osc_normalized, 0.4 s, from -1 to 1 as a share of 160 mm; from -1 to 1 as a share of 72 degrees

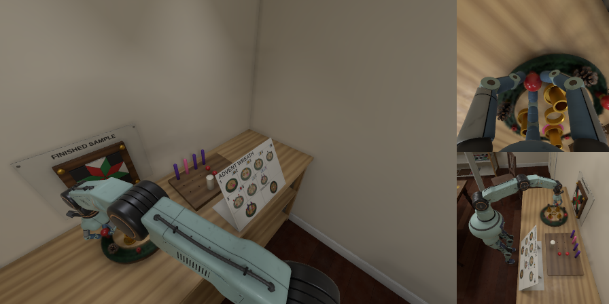R 675 244 71, 11 6 -99, 21 -98 -4, 29, tips 0 -22 147, 20 11 147, -19 12 147. Base. Camera 30 148 782, 56 -57 -60, -71 -70 0

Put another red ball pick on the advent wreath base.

[-0.008, -0.011, 0.107, 0.000, 0.000, 0.000, 0.51, 0.000, -0.015, 0.001, 0.009, 0.008, 0.001, -0.009, 0.008, 0.001, 0.000, 0.000, 0.000]
